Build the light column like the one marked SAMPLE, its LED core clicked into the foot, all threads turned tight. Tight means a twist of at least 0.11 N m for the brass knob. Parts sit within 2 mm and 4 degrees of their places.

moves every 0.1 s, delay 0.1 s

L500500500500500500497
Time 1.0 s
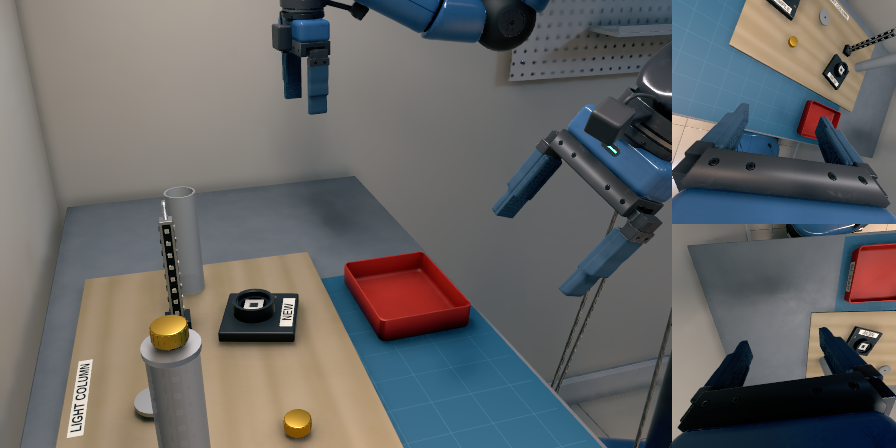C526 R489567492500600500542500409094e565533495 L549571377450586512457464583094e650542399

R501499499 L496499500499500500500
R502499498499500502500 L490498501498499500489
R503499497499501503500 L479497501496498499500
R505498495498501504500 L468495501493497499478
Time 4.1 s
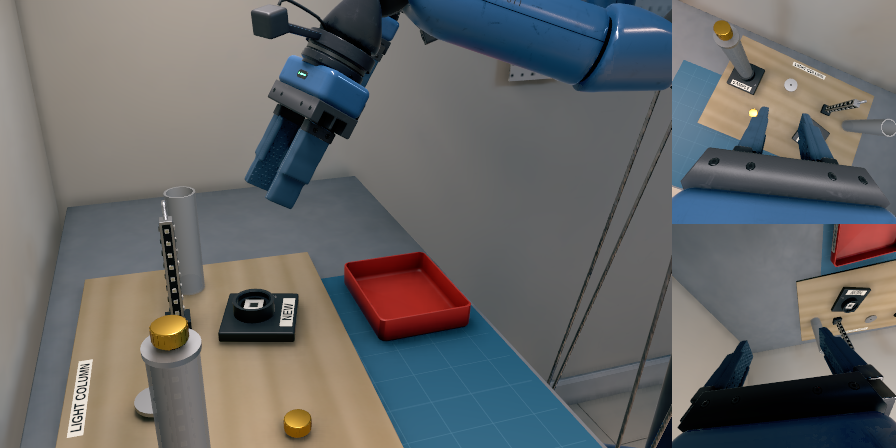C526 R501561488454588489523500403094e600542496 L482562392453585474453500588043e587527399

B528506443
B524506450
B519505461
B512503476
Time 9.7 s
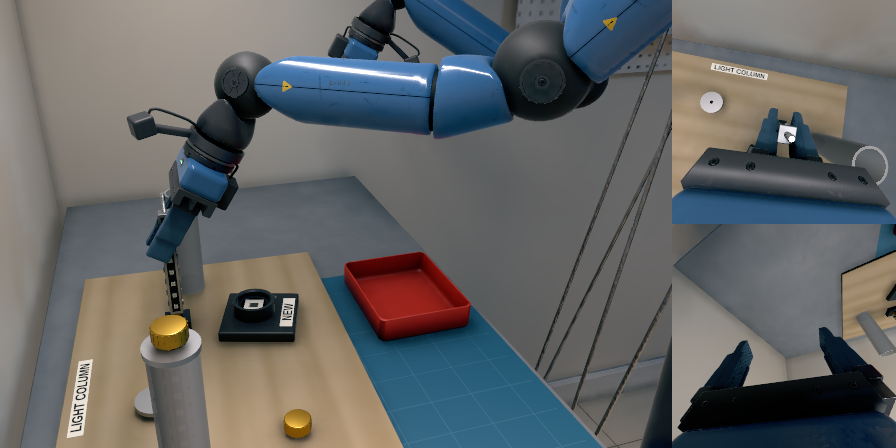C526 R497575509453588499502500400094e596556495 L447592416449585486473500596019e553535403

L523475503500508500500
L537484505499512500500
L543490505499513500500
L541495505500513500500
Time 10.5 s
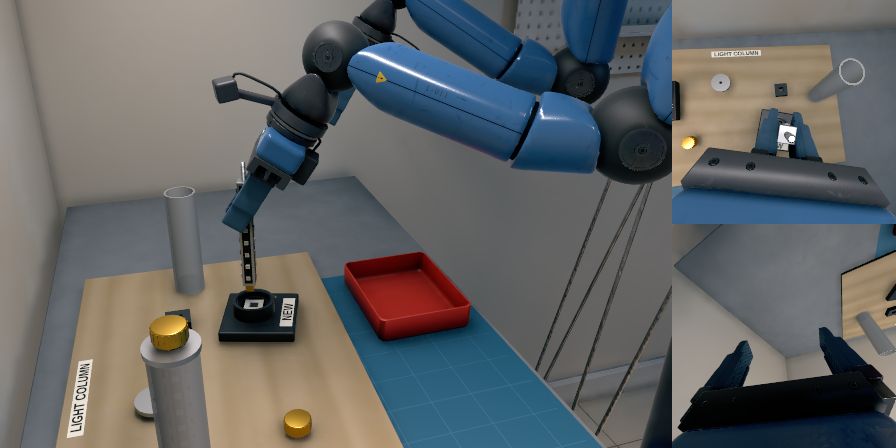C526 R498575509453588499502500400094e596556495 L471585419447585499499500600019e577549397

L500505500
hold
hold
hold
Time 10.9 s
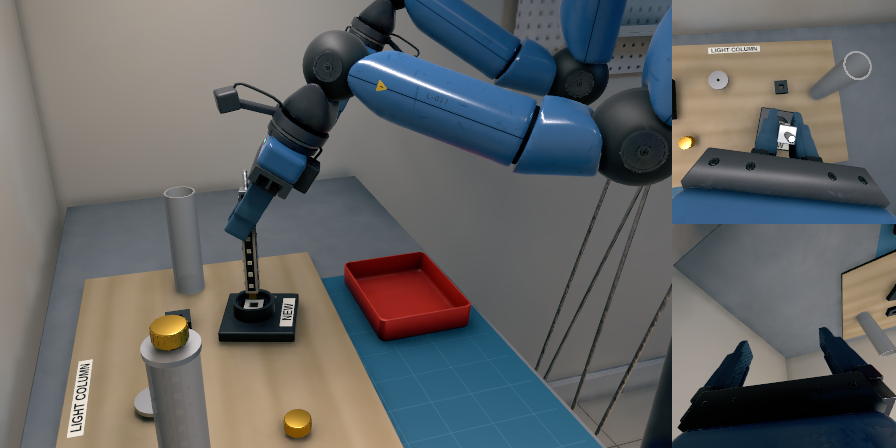C526 R497575509453588499502500400094e596556495 L471587420448585499499500600019e578549397

hold
hold
L500501500
L500502499501501501500
L501504499
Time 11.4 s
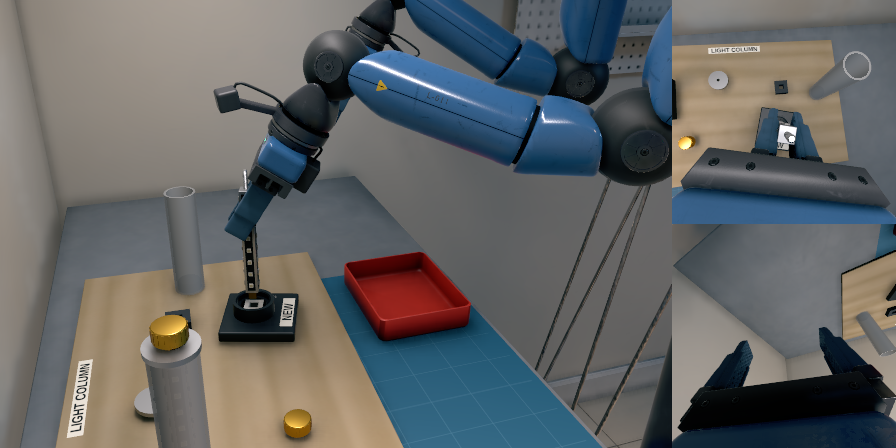C526 R497575509453588499502500400094e596556495 L471587420447585499499500600019e578549397

L501505500500500500500
L501505500
L500505500
L500506500
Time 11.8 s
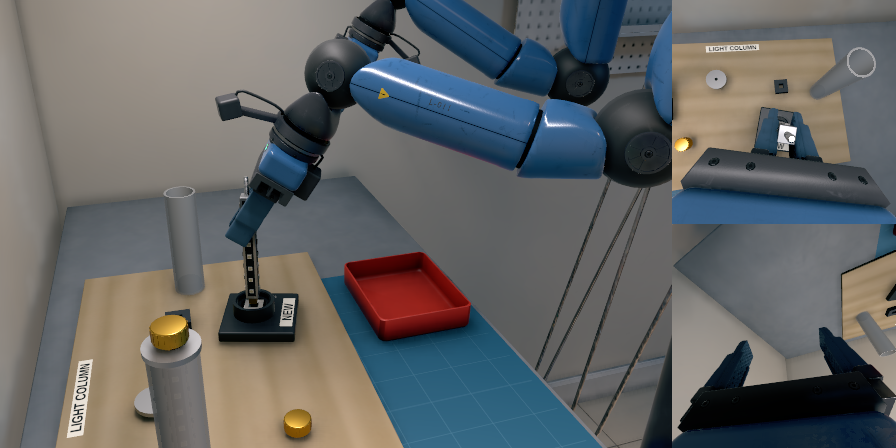C526 R498575509453588499502500400094e596556495 L472589419447585500500500600019e579550397

L500505500
L501505500
L501505500
L500504500
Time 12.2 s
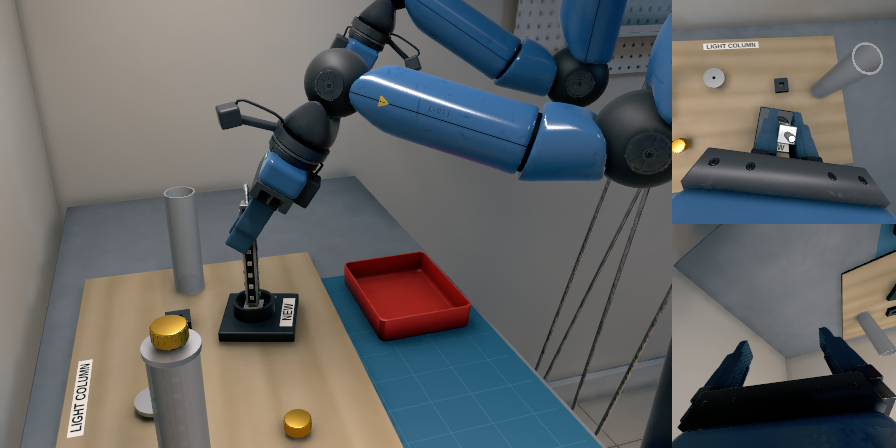C526 R497575509453588499502500400094e596556495 L471591419447585500500500600019e579550397

hold
hold
hold
L500505500
L501507500
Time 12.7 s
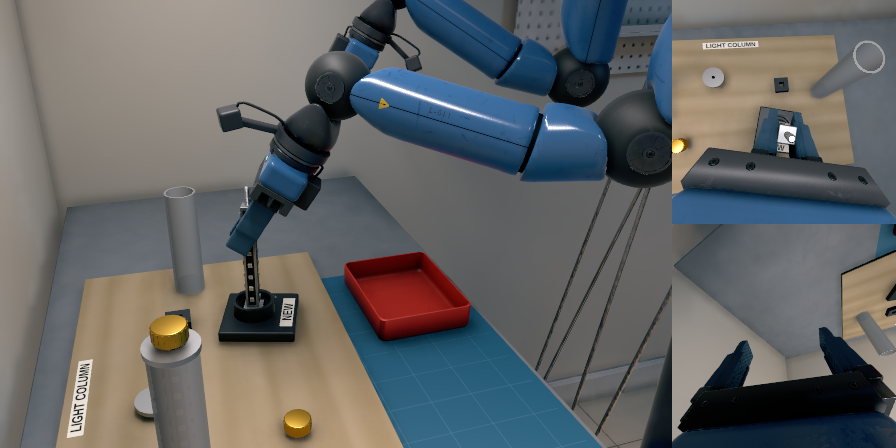C526 R498575509453588499502500400094e596556495 L471592419447585500500500600019e579550397

L501508499
L500510499
L500512499
L500513499
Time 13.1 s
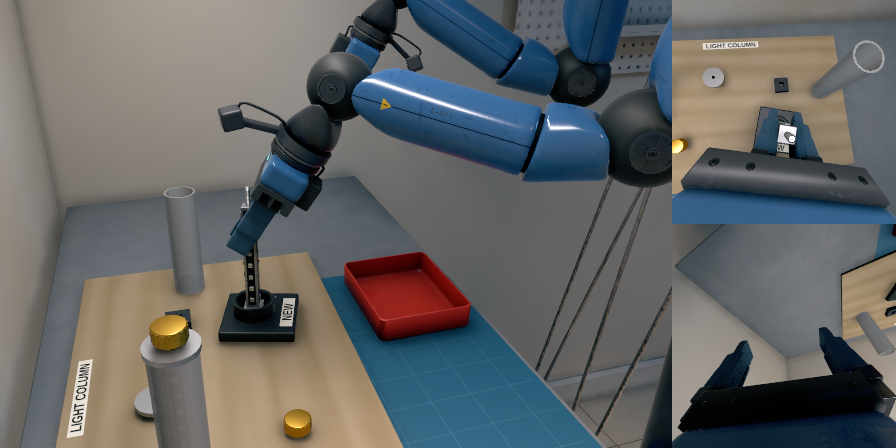C526 R498574509453588499502500400094e596556495 L472592419446584500500500600019e579550397

L500514499
hold
L500514499
hold
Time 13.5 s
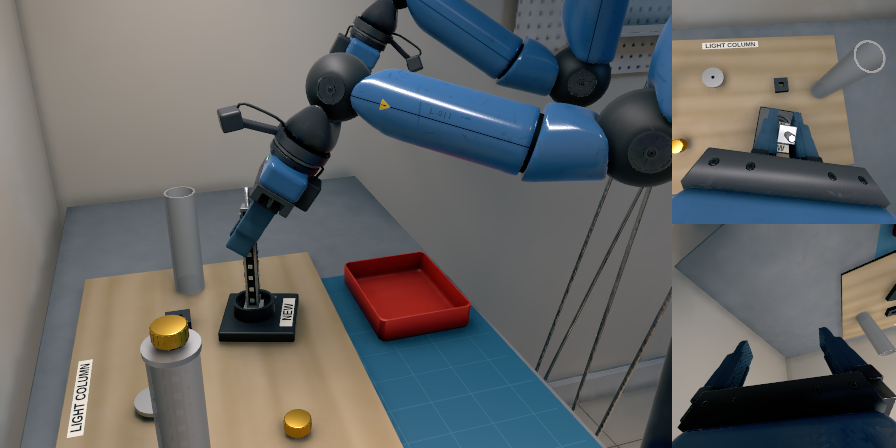C526 R498575509453588499502500400094e596556495 L471592420446584500500500600019e579550397

L500511499
L500508499
L500505499
L501502499
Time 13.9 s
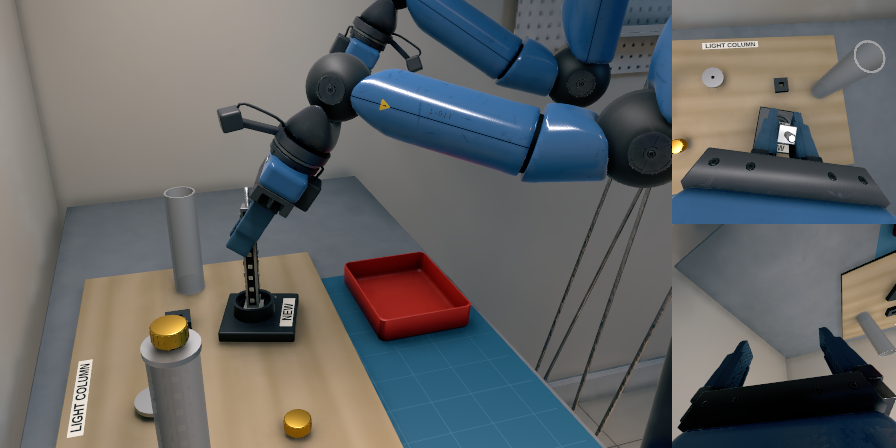C526 R498575509453588499502500400094e596556495 L471592419446584500500500600019e579550397

L501500500
L501498500
hold
hold
hold
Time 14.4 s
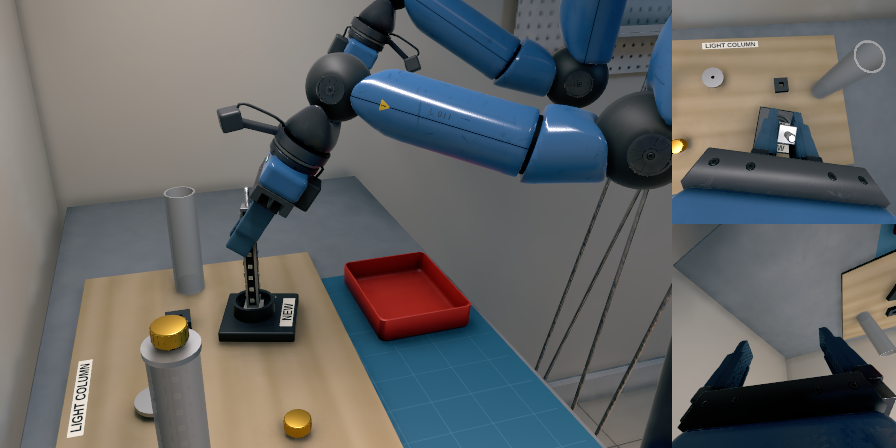C526 R497575509453588499502500400094e596556495 L471592419446584500500500600019e579550397

hold
hold
L501499500500500500500
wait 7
L500499500500500500525
hold
hold
hold
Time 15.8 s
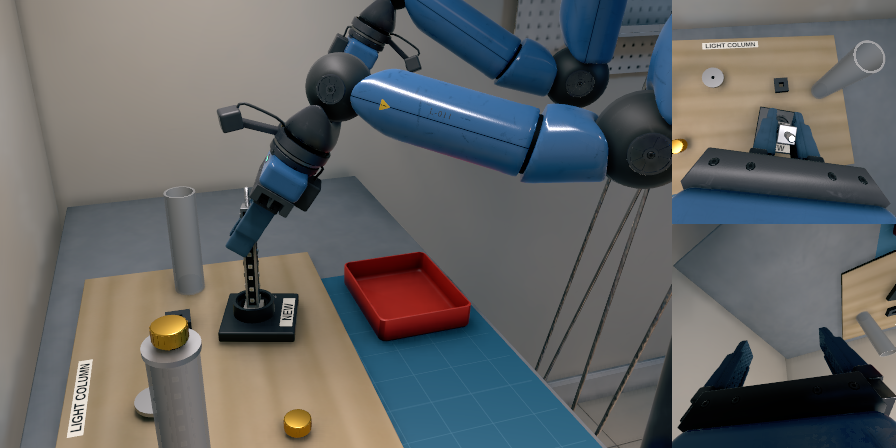C526 R498575509453588499502500400094e596556495 L471592420446584500500500600029e579550397

L501501500
hold
hold
hold
L504494500
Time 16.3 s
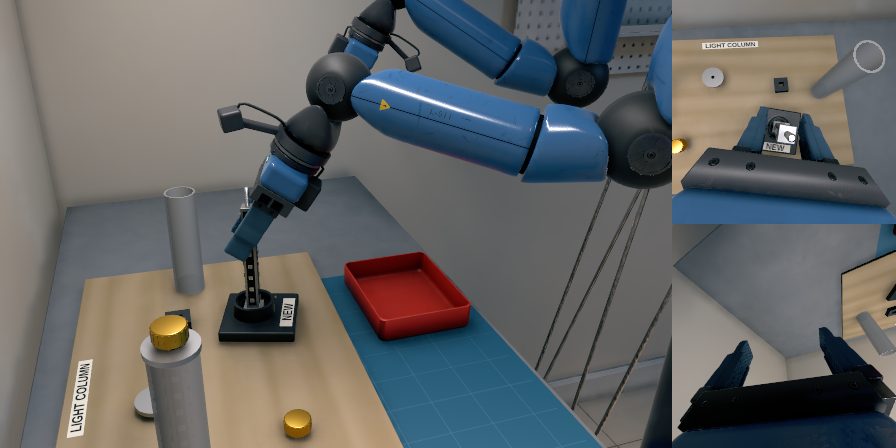C526 R497575509453588499502500400094e596556495 L472592420446584500500500600044e579550397

L507487499500500499500
L513478499
L517471500
L518468501
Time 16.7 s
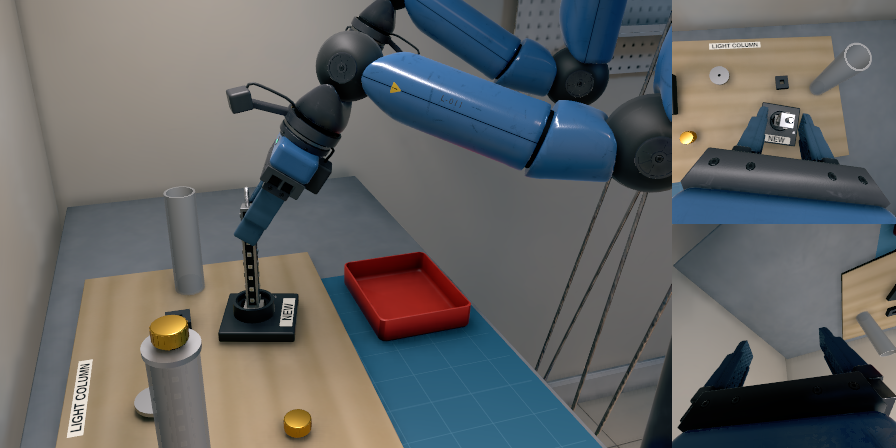C526 R497575509453588499502500400094e596556495 L476585419447585500500500600044e581551396

L513468500500499500506
L489478500500497500500
L464490501500495500512
L454499509500495499500
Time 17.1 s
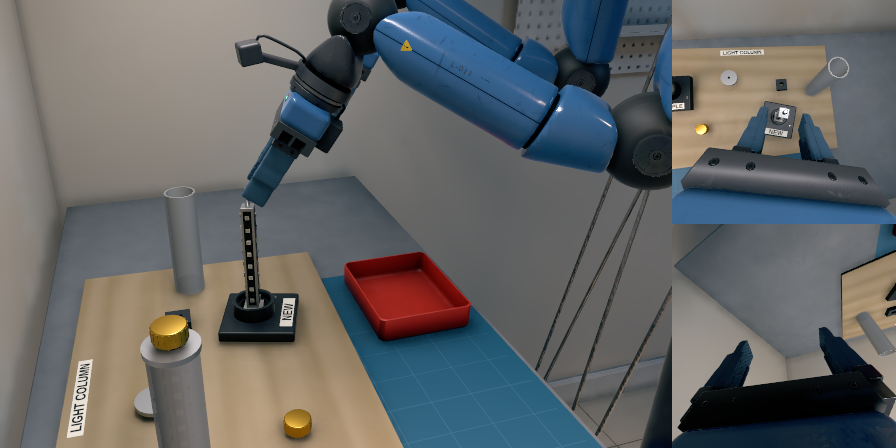C526 R498574509453588499502500400094e596556495 L476574419447585499497500600051e581550397

L456505520500496499506
L469508534
L483509542500500500503
L490511540
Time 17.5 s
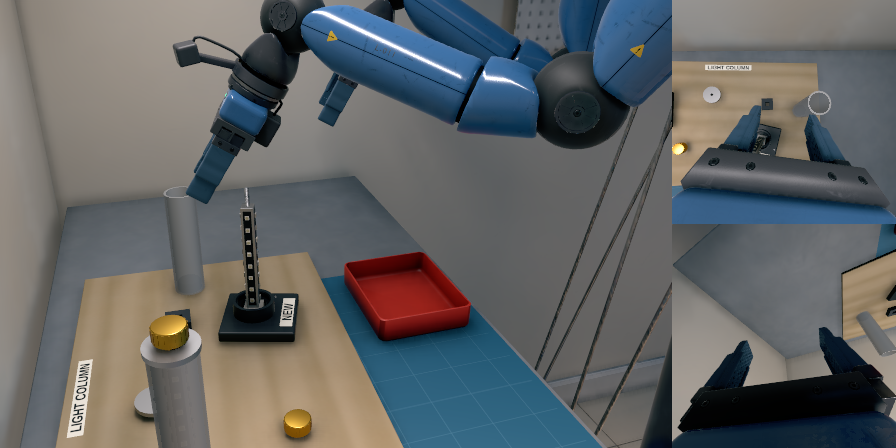C526 R497575509453588499502500400094e596556495 L459576430448585496492500600066e564542404

L492514532500501501500
L489519519
L486523507
L485524501
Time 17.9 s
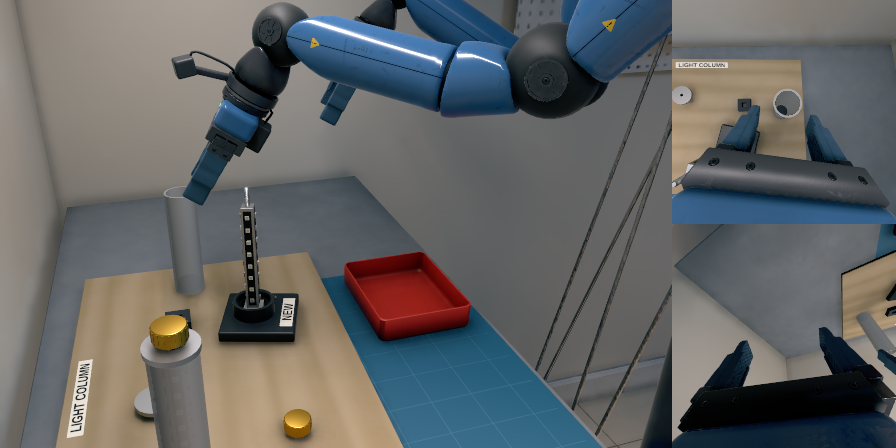C526 R498575509453588499502500400094e596556495 L454583442448585496493500600065e558536411

L486523499
L486522499
L487520500
L491515500
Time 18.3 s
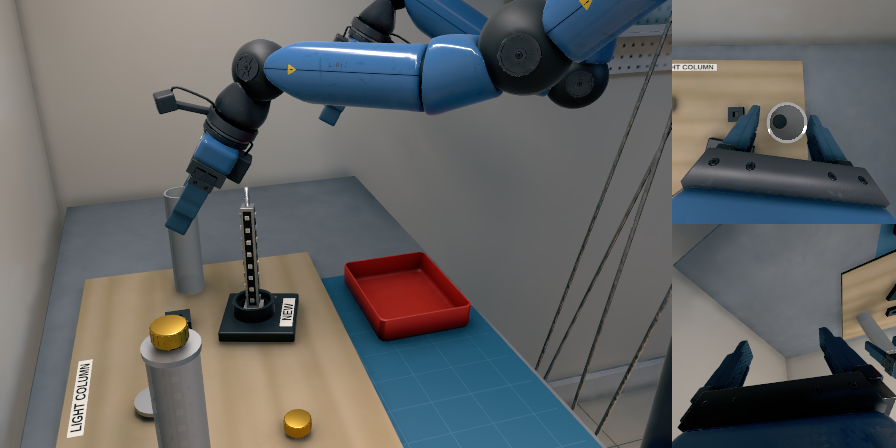C526 R497575509453588499502500400094e596556495 L448593441448585496493500600065e552530413

L495509499
L498504499
hold
hold
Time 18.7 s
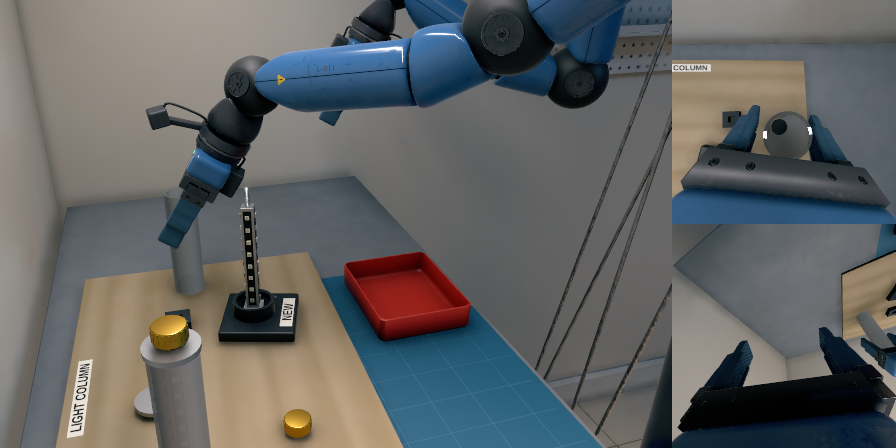C526 R497575509453588499502500400094e596556495 L445598441448585496493500600065e547525414

hold
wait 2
L500499501500501500473
hold
L500500500
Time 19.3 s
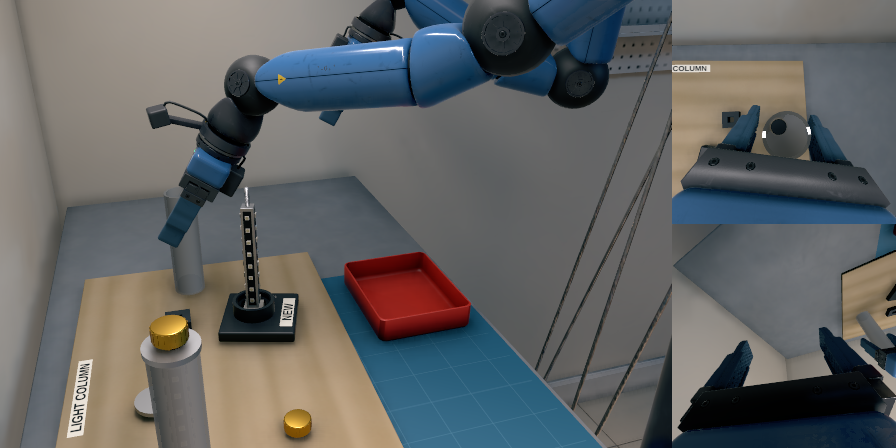C526 R497575509453588499502500400094e596556495 L445597441447585497494500600065e547525414

hold
hold
hold
hold
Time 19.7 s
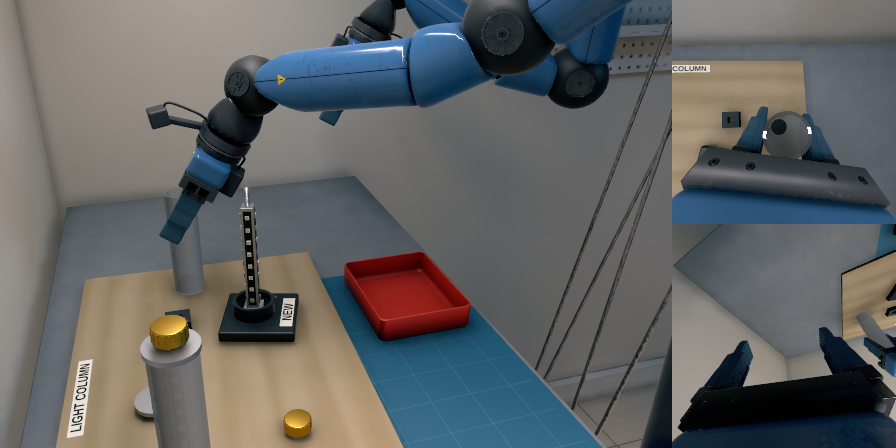C526 R497575509453588499502500400094e596556495 L445598441448585497494500600045e547525414

L500499500500500500492
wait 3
L500494500
L500487500
L502477499
L504468497500499500500
